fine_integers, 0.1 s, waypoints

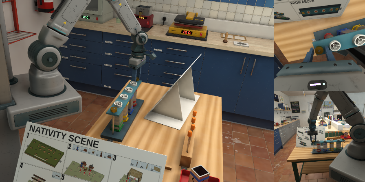R 517 -45 150, 0 0 -100, -87 -49 0, 39. Base. Camera -243 -1072 714, 54 71 -45, 82 -57 8
51731,-4467,15048,-27108,15826,-57,3943,0,0,0

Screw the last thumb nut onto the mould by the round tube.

51777,-4521,15042,-31312,2054,-48,3943,-20,-5,-8
